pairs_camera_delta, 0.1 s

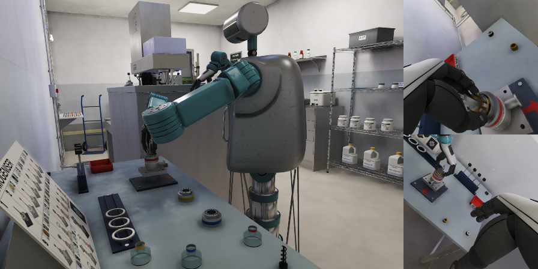R 12 -204 1394, 3 98 18, -89 11 -44, 96, tips 15 -12 123, 21 106 124, 4 106 125. L -211 64 1107, 3 99 17, 61 12 -78, 31, tips 15 -23 124, 24 -69 125, 6 -70 125. Base. Camera 393, -3 -98 -18

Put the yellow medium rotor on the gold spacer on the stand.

R: thumb thumb_x=+0 thumb_y=+0 thumb_z=+0 index index_x=+0 index_y=+0 index_z=+0 middle middle_x=+0 middle_y=+0 middle_z=+0 | L: position x=+0 y=+0 z=+0 grip=+4 thumb thumb_x=+0 thumb_y=+2 thumb_z=+0 index index_x=+0 index_y=-3 index_z=+0 middle middle_x=+0 middle_y=-2 middle_z=+0
